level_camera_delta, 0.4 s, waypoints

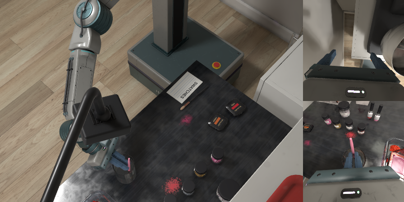R -130 1188 467, 67 70 -24, -33 0 -94, 7. L 936 1052 1228, 0 100 0, -69 0 -72, 110. Camera 1280, -3 86 51, 100 4 0

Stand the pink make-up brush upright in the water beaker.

R500501500500500500515 L500500500500500500500
